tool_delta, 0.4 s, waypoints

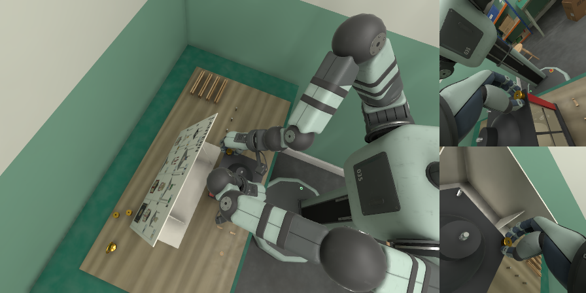R 91 688 269, -6 100 2, -93 -7 37, 16, tips 13 24 105, 20 53 105, 5 52 105, -8 36 46. L 156 687 108, 8 100 1, -100 8 3, 15, tips 12 -25 105, 20 -53 106, 5 -51 105, -8 -36 47. Base. Camera 880, 8 92 38, 100 -8 0

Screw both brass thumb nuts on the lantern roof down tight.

R500500500500503458503t500498500i500502500m500502500r500500500 L501500500500497458503t500502500i500499500m500498500r500501501 B500500500
